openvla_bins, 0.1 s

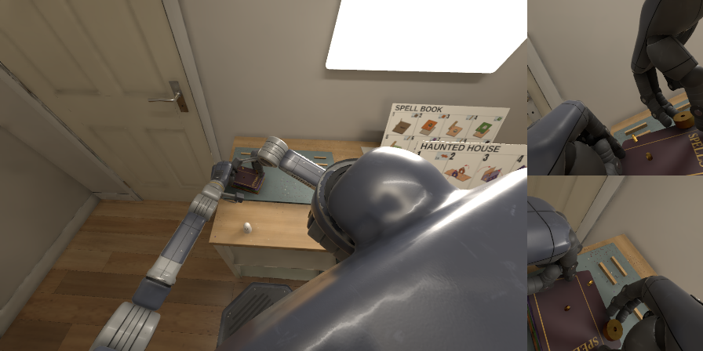R -21 -17 724, 1 62 78, -30 -74 59, 35, tips 15 22 124, 24 72 126, 6 72 125, -10 40 66, -21 39 60. L -116 -14 733, 25 1 97, 1 100 -1, 0, tips 21 -44 80, 17 -49 125, 6 -43 75, -10 -40 66, -22 -39 60. Base. Head -41 52. Camera 627, 0 -62 -79

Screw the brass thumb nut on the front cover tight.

129 128 128 128 104 97 93 128 128 128 128 128 128 128 128 128 128 128 128 128 128 128 128 128 128 128 128 128 1 128 128 128 128 129 128 128 128 128 128 128 128 128 128 128 128 128 128 128 128
